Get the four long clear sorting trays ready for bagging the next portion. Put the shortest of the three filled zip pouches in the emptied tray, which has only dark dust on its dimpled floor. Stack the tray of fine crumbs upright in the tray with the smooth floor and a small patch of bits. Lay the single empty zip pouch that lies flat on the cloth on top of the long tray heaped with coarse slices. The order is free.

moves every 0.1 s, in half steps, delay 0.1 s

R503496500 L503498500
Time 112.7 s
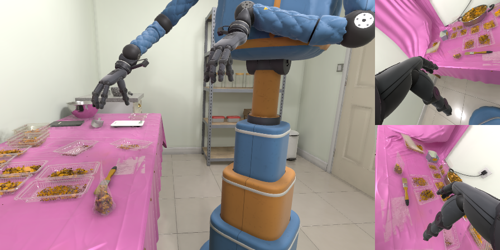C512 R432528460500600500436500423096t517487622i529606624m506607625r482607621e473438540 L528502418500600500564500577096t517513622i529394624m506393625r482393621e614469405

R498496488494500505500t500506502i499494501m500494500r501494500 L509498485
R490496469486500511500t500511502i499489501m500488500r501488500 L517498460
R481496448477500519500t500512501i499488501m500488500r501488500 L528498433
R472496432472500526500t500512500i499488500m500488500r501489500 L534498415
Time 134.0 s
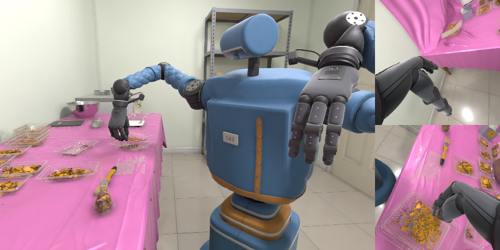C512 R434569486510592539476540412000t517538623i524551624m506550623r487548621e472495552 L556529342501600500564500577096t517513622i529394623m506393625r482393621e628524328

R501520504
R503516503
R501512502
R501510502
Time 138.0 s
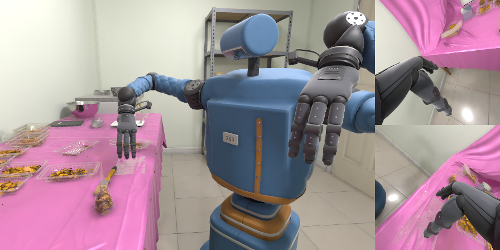C512 R451570446500600500517500401093t517491623i528600625m506602625r482603621e458508544 L556529342501600500564500577096t517513622i529394623m506393625r482393621e628524328

hold
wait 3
R500498503
hold
hold
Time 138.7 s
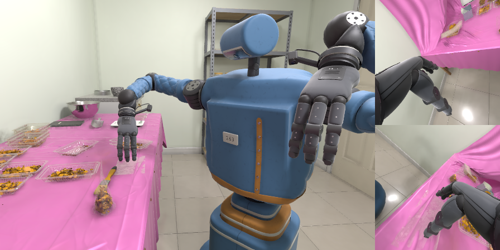C512 R451571446500600499517499401093t517491623i528600625m506602625r482603621e458508544 L556529342501600500564500577096t517513622i529394623m506393625r482393621e628524328

hold
hold
hold
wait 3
R503514503
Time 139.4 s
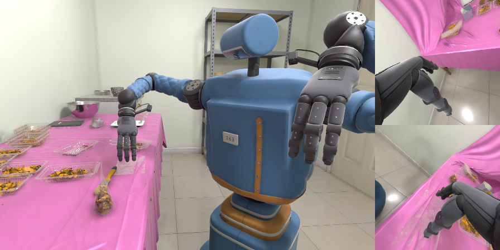C512 R451571446500600500517499401093t517491623i528600625m506602625r482603621e458508544 L556529342501600500564500577096t517513622i529394623m506393625r482393621e628524328

R503530503
R503534503
R501530502
R501522502
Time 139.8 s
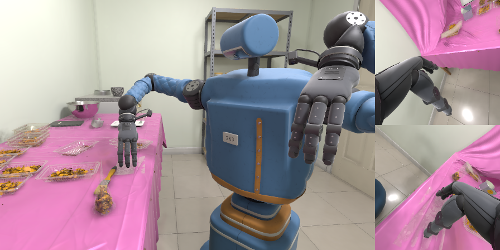C512 R451578447500600500517499401093t517491623i528600625m506602625r482603621e457509543 L556529342501600500564500577096t517513622i529394623m506393625r482393621e628524328

R501516502
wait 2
Rm500501500
hold
Ri500503499
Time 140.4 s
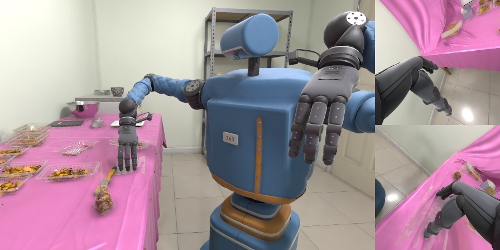C512 R451581447500600499517499401093t517491623i528600625m506602624r482603621e456510543 L556529342501600500564500577096t517513622i529394623m506393625r482393621e628524328

Rt500506500i500498499m500495500r500496500
Ri500498499m500494500
Rt500507500i500498499r500496500
R501502504t500506501i500500499m500494501r500496500
Rt500506500i500501498m500494500r500496500
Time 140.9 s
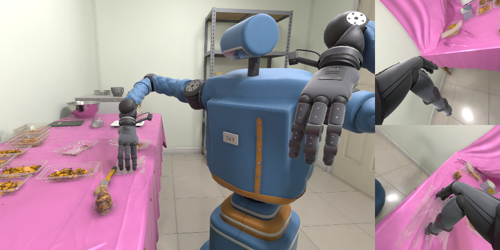C512 R451581446500600499517499401083t517497623i528597626m506598624r483598621e456510543 L556529342501600500564500577096t517513622i529394623m506393625r482393621e628524328

Rt500506500r500496500
Ri501505498m500495500r500496500
Rt500507501m500494501r500496500
Rt500507500r500495500
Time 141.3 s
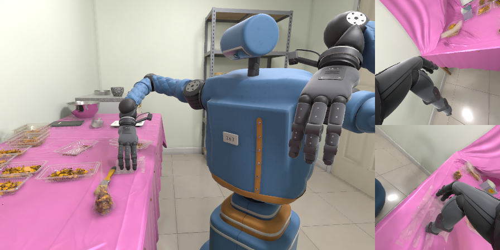C512 R451581447500600499517499401081t517500623i529601624m506594624r483593621e456510543 L556529342500600500564500577096t517513622i529394623m506393625r482393621e628524328

Rm500494500r500495500
Rt500506500m500495500r500495500
Rt500506500m500495500r500495500
Rt500507501m500495501r500495500
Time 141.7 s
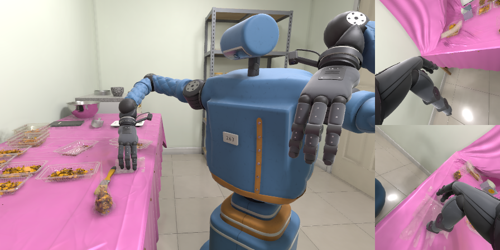C512 R451581447500600499517499401075t517505623i529603624m506590624r484587621e456510543 L556529342500600500564500577096t517513622i529394623m506393625r482393621e628524328

Rr500495500
Rm500495500r500495500
Rt500504500m500495500r500495500
Rm500495500r500495500
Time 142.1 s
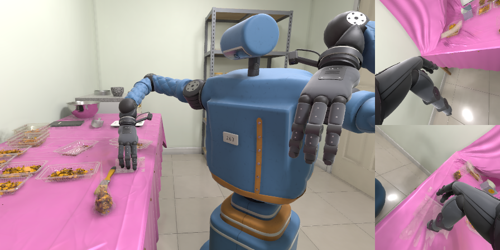C512 R451580447500600499517499401071t516507624i529603624m506587624r484581621e456510543 L556529342500600500564500577096t517513622i529394623m506393625r482393621e628524328

Rm500495500r500495500
Rt501504500m500495500r500495500
Rm500495500r500495500
Rm500495500r500495500
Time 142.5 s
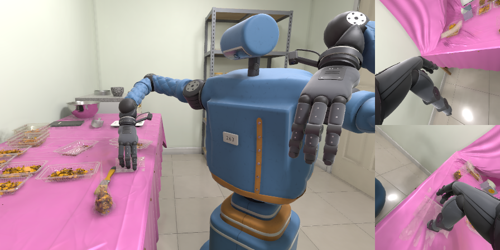C512 R451580447500600499517499401069t516508624i529603624m506583624r485575621e456510543 L556529342500600500564500577096t517513622i529394623m506393625r482393621e628524328

Rt500505500m500495500r500495500
Rm500495500r500495500
Rm500495500r500495500
Rt501505500m500495500r500495500
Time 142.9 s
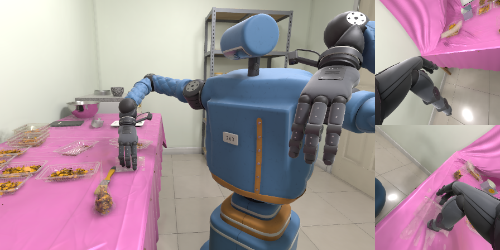C512 R451580447500600500517500401065t516509624i529603624m506578624r486568621e456510543 L556529342500600500564500577096t517513622i529394623m506393625r482393621e628524328

Rm500496500r500495500
Rm500496500r500495500
Rt501505500m500496500r500495500
Rt500506500m500496500r500494500
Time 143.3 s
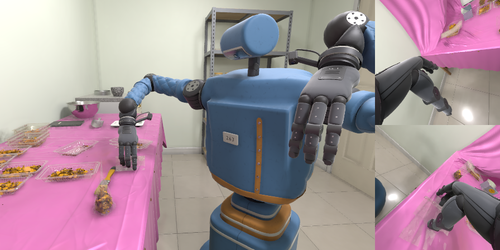C512 R451581447500600500517500401062t516510623i529603624m506573624r486562621e456510543 L556529342500600500564500577096t517513622i529394623m506393625r482393621e628524328

Rm500496500r501494500
Rm500496500r501494500
Rt501506500m500496501r501494500
Rm500496501r501494499
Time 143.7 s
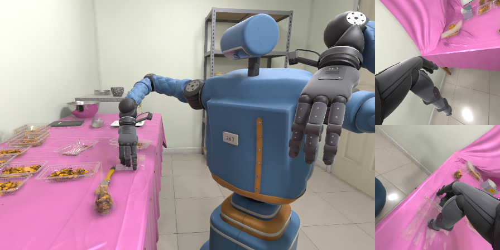C512 R451581447500600500517500401059t516510623i529603624m506569624r487555622e456510543 L556529342500600500564500577096t517513622i529394623m506393625r482393621e628524328

Rt501501500m500496500r501494499
Rm500495500r500495500
Rm500495500
Rm500496500
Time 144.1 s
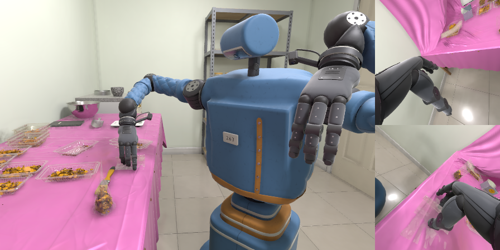C512 R451580447500600500517500401055t516512623i529603624m506563624r487549621e456510543 L556529342500600500564500577096t517513622i529394623m506393625r482393621e628524328

Rm500496500
Rm500496500
Rm500496500
Rm500496500
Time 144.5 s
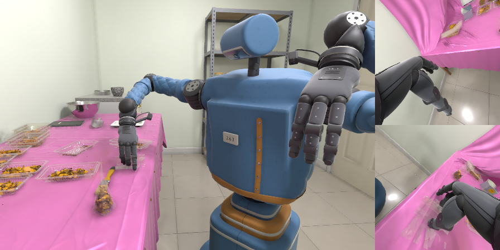C512 R451581447500600500517500401052t517512623i529603624m506558624r487548621e456510543 L556529342500600500564500577096t517513622i529394623m506393625r482393621e628524328

Rm500496500
Rm500496500
Rm500496500
Rm500496500
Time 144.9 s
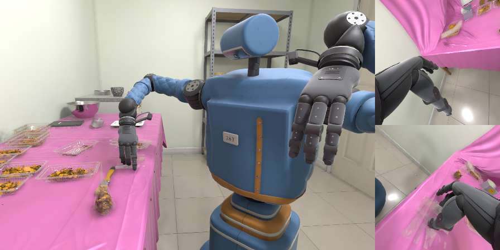C512 R451581447500600500517500401050t517512623i529603624m506553624r487548621e456510543 L556529342500600500564500577096t517513622i529394623m506393625r482393621e628524328

Rm500496500
Rm500496500
Rt501515499i499491502m500499499r498523500
Rt502528495i499483503m500496497
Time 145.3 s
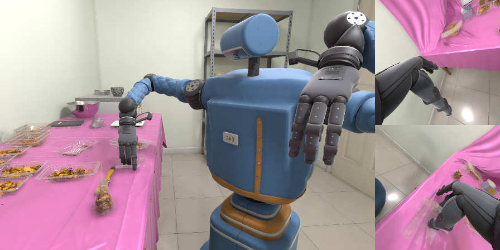C512 R451581447500600500517500401047t517512623i529602624m506548624r487548621e456510543 L556529342500600500564500577096t517513622i529394623m506393625r482393621e628524328

Rt503539490i498477502m500493495r498517499
Rt503531491i499482500m500492497r500503499
Ri499483499m500492498r500497500
Rt501515494i499486498m500491496r500495500
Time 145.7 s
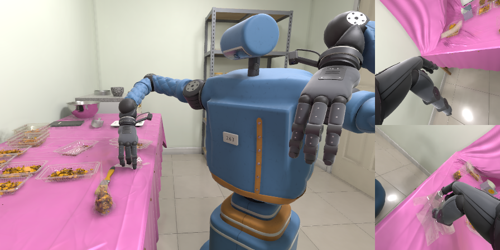C512 R451580446500600499517499401010t519540619i527584626m506547623r486568621e456510543 L556529342500600500564500577096t517513622i529394623m506393625r482393621e628524328

Rt501516493i499488498m500490495r501494500
Rt501520492i499487497r501491500
hold
Rt501520492r501494500
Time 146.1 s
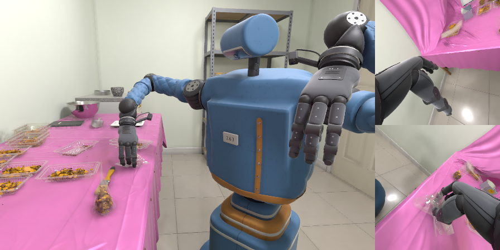C512 R451580447500600499517499401000t520543619i526572624m506547624r486561622e456510543 L556529342500600500564500577096t517513622i529394623m506393625r482393621e628524328

Ri500493499r501494499
Rt500517492
Ri500494499r500497500
Rt499513493
